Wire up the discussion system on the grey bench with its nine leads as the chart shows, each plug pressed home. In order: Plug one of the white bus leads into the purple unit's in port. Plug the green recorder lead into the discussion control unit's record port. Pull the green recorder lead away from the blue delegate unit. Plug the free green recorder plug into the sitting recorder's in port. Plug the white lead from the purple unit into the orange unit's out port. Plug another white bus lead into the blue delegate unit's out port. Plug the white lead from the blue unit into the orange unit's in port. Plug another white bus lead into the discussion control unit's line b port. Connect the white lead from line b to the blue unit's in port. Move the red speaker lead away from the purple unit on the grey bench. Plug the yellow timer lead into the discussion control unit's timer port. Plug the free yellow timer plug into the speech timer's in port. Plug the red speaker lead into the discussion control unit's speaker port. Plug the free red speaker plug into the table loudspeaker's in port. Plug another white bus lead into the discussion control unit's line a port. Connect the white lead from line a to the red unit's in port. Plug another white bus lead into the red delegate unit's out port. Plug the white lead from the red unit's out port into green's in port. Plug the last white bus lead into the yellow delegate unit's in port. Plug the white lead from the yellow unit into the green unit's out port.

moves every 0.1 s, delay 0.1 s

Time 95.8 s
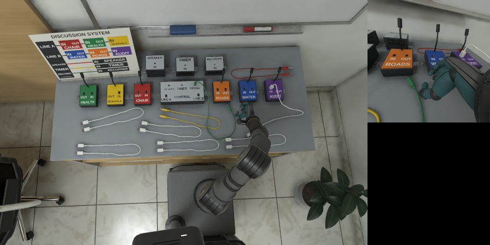C577 R568811341450582528550500587013t514522591i515557592m505537563e555709269

R489511501500522500500
R488512502500524500500
R488513502499524500500
R491513501499521500500e463504521
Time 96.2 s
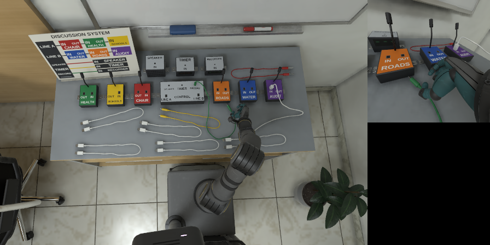C577 R565815342459582541570500571013t514522591i515557592m505537563e551708271

R493512500499517501500e445509527
R495508501500513500500e427515530
R496504503500511499500e418522526
R496502505501510499500e420529520
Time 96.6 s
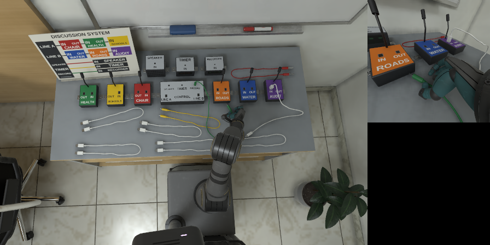C577 R562819342467582547583502556013t514522591i515557592m505537563e534711279

R495505507501508499500e433533515
R495507508e450531511
R496508507501502499500e469524508
R498506504e483516505
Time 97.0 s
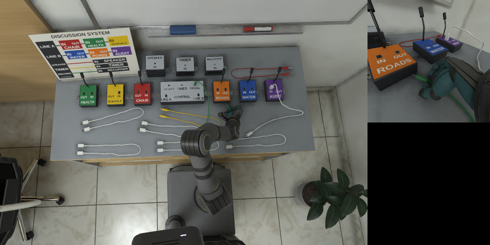C577 R561821344471582550587501549013t514522591i515557592m505537563e511721285

hold
hold
hold
Rt500505500i500495500
hold
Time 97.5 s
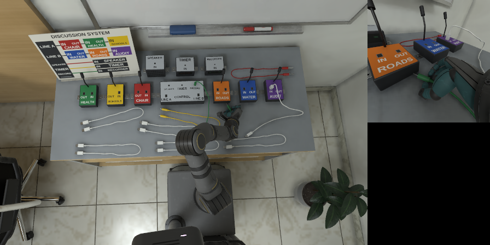C577 R560822345472582550587500549013t514522591i515557592m505537563e507725286

Ri500495500
Ri501495500
Ri501495500
Rt499497500i500495500
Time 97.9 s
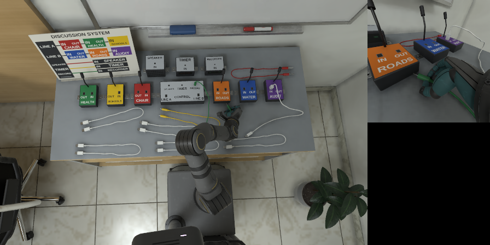C577 R560822345472582550587500549005t515526591i515551592m505537563e507725286

Ri500495500
Rt500501499i500498499m500500499
Rt501509496i502494495m500500498
Rt502516493i503489492m500500497
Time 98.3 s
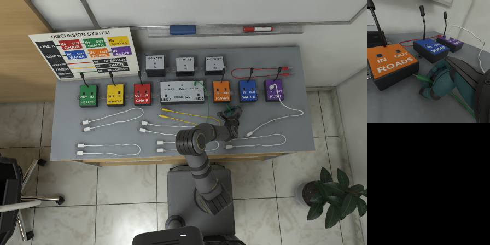C577 R560822345472582550587500549005t515524590i515547592m505536563e507725286

Rt501516493i502488492m500500497
Rt501510496i502492496m500500497
Rt500505498i501495498m500500497
Ri499495497
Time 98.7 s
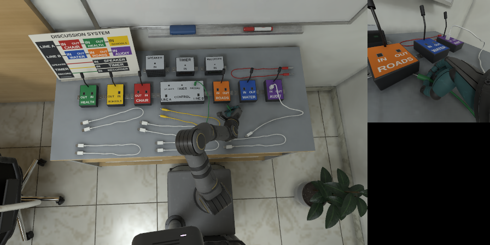C577 R560822345472582550587500549002t515527590i518547591m505537559e507725286

Rm500500497
Rt501506497
Rm500500498
R499497499m500500498
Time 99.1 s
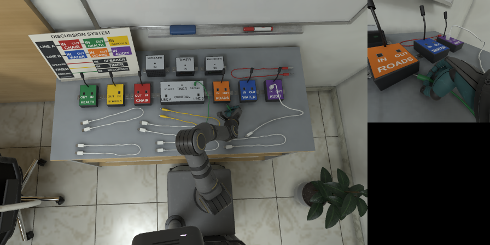C577 R560822345472582550587500549002t515527590i516547591m505537556e507725286

R495487497e493492489
R492479496499497501500e494484482
R491476495497493501500m500501499e504477480
R491478496495489502500
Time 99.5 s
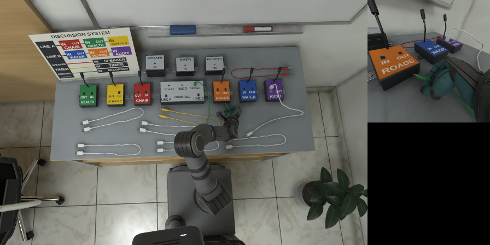C577 R559818344471582550587500550002t515527590i516547591m505537554e505722283

R492480497494487502500
R491478497493484503500
R488472496491479502500t501507498i501493497
R484465495490474501500t501508497i501492496
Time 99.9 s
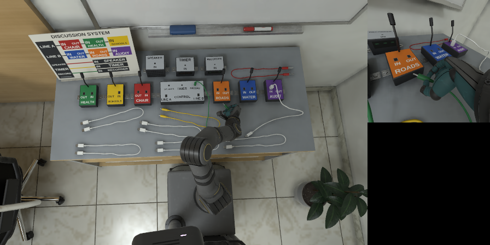C577 R555811342463584540579506561002t515527590i516547591m505538553e512712276

R482460495489471498500t501510496i502491495
R479458497489470496500t501512495i502489494
R477459499489471493500t502513494i503488493
R475460503490472491500t502515492i502486491
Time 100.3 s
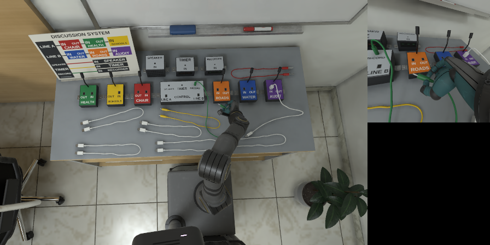C577 R549798340455588516555514582002t515528590i517546591m505538553e525702263

R473462508491472489500t503516491i503485490
R472465515492472486500
R472470524493473484500
R474476533495474482500i503486491
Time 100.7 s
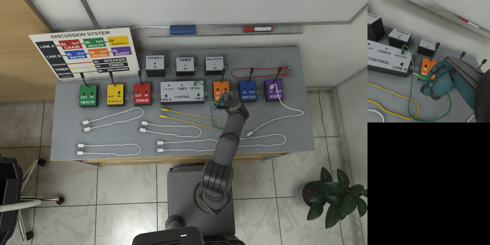C577 R540785341465594492527518595002t515528590i516546591m505538553e525699256

R478484541497475481500t501511494i502490494m500500499
R482492546499475481500t500507497i501493497
R488500548501476480500t501509496i502492496
R492505549503477479500t501511495i502490494
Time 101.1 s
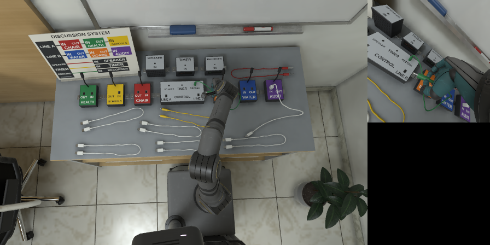C577 R532778354492598481501519598002t515528590i516546592m505538552e516705266

R497509548505478479500t502513493i502488492
R501512548507478478500t502514492i500487491
R505515546509479478500t503516491i503486490
R508518546511480478500i503485490
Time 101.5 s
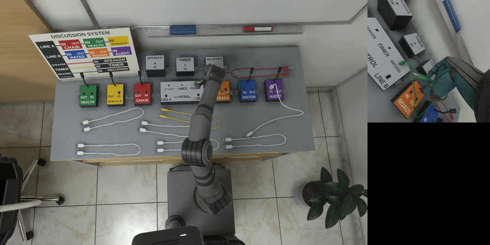C577 R531781371521597487479518596002t515528590i516546592m505538552e511714278

R511520544512480478500
R514522543514481478500t502516491
R516523542515481479500
R517523539515483480500
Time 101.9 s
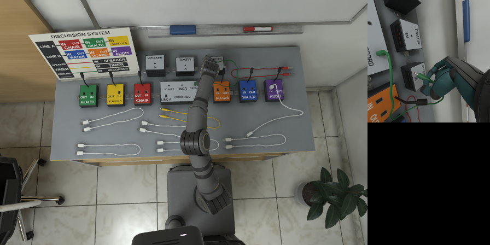C577 R535788387547588507460514591002t515528590i516546592m505538552e511723287

R517520533513486484500
R515517525510490488500
R511511517
R508506510
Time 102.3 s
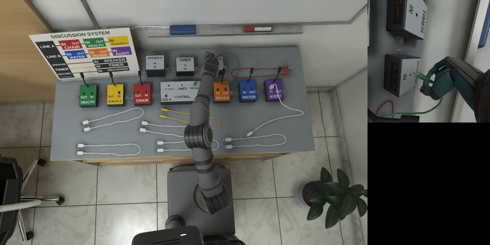C577 R540795400561574529447510584001t515528590i516546592m505538552e514730293

Rt501513493i502488491
Rt501509496i501492495
Rt501507497i501493496
R500500500
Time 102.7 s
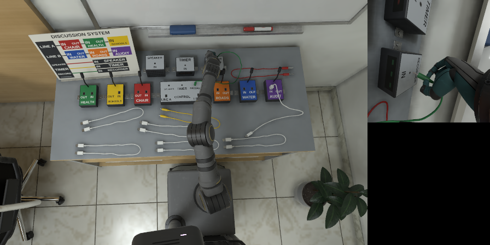C577 R542796403562572532446510584002t515528590i516546592m505538552e516732295

hold
hold
hold
hold
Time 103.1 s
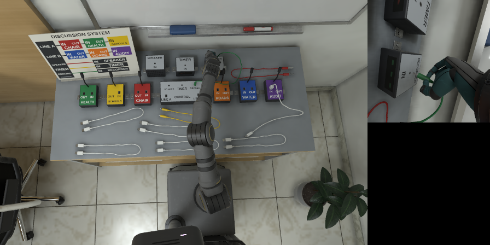C577 R542796403562572532446509584002t516528590i516546592m505538552e516732295

hold
R500500500499499497500
R500501500498498495500
R500502500497498493500
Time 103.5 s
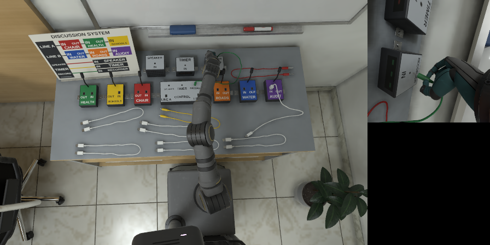C577 R542796403563571532446511583002t515527590i516546592m505538552e516732295

R501503499497498493500
R500503500
R500503501
R501503502
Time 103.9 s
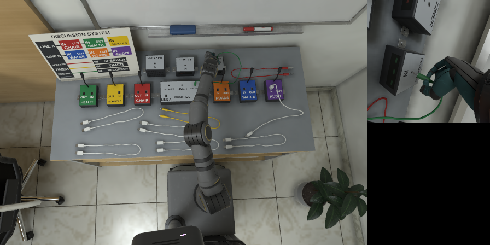C577 R542797403567568531445517582002t515527590i516546592m505538552e513734295

R502503502
R502502502
R502502502
hold
